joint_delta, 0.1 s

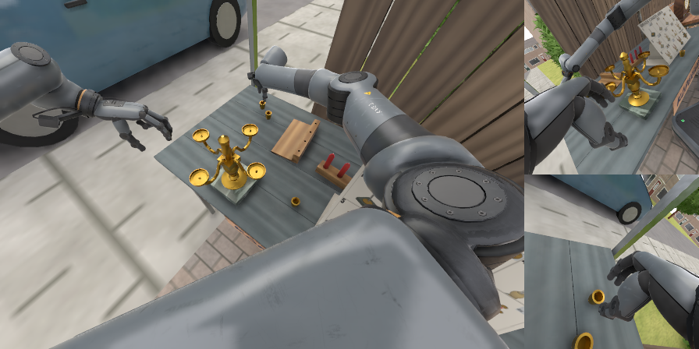R joints 70 42 -80 46 67 -42 42, 799 -322 78, 0 -1 -100, 98 -18 0, 46, tips 17 16 123, 26 78 124, 6 78 124, -13 40 67. L joints 75 63 -69 85 141 -73 -58, 553 128 205, -26 -19 -95, 0 98 -20, 67, tips 17 -5 124, 27 -88 125, 6 -88 125, -13 -41 67. Torso joints 592. Base. Head -23 59. Camera 112 -27 591, 47 -20 -86, -39 -92 0

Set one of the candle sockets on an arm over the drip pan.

R495492499491497506500501t500500500i500500500m500500500r500500500 L500500500500500500500501t500500500i500500500m500500500r500500500 B500500500
